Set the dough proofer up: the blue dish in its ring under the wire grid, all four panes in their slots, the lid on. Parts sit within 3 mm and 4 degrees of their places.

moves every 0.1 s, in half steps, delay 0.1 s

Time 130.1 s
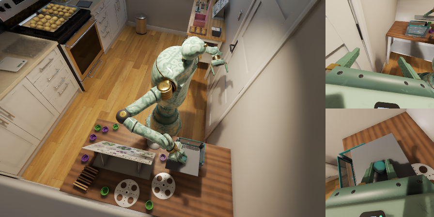C556 R557747319566570471461500408031e457702368 L648727502521534408404527488110e577718592

R555502570498498499500
R557506571
R548512561
R535518547500500500500
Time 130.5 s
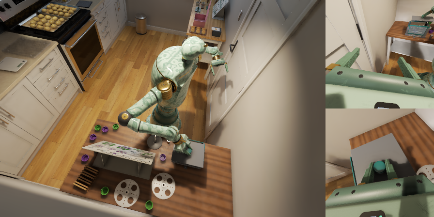C556 R568747332566569471461498408031e461701363 L648727502521534408404527488110e577718592

R521526528
R507532511
R499530502e505508497
R497522501
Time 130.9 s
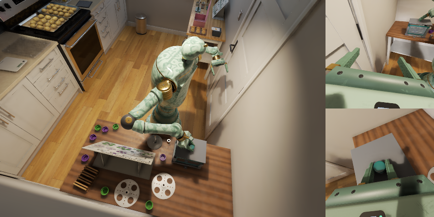C556 R573753338566569471461498408031e466701359 L648727502521534408404527488110e577718592

R498510499
hold
R500500500
hold
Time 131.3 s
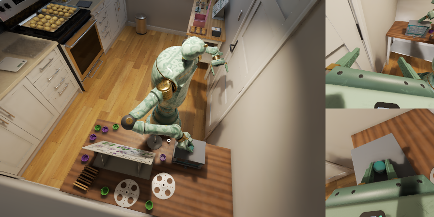C556 R573756338566569471461499408031e466702359 L648727502521534408404527488110e577718592

hold
R500498500500500500540
R500498500500500500540
R498500499500500500540
